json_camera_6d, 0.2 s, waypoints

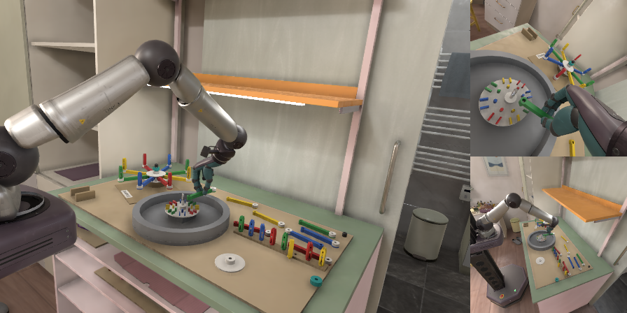R -113 117 1043, -7 97 25, -78 -21 59, 6, tips 15 35 124, 23 57 125, 6 56 126, -10 43 56, -22 42 51. Base. Camera 483, 8 -96 -26
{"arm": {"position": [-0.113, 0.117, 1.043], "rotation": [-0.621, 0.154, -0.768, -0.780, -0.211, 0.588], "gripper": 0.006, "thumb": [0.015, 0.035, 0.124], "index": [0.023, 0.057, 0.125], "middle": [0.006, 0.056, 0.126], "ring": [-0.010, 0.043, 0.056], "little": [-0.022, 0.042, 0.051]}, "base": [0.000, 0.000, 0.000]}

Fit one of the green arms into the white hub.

{"arm": {"position": [-0.119, 0.121, 1.051], "rotation": [-0.596, 0.162, -0.787, -0.800, -0.208, 0.563], "gripper": 0.000, "thumb": [0.017, 0.052, 0.119], "index": [0.022, 0.049, 0.123], "middle": [0.006, 0.048, 0.122], "ring": [-0.010, 0.043, 0.056], "little": [-0.021, 0.041, 0.052]}, "base": [-0.001, 0.000, 0.000]}
